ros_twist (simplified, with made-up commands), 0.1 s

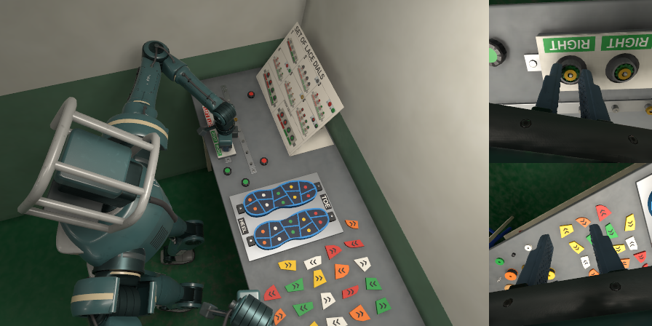R 350 -270 311, 0 0 -100, 0 100 0, 44. L 303 355 38, 0 1 -100, 0 100 1, 23. Base. Camera 317 -295 1156, 4 45 -89, 100 -4 3

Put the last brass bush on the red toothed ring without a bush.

right_twist: {linear: {x: 0.000, y: 0.000, z: 0.000}, angular: {x: 0.00, y: 0.00, z: 0.00}}
right_gripper: {position: 0.044}
left_twist: {linear: {x: 0.000, y: 0.001, z: 0.043}, angular: {x: 0.00, y: 0.00, z: 0.00}}
left_gripper: {position: 0.028}
cmd_vel: {linear: {x: 0.000, y: 0.000}, angular: {z: 0.00}}
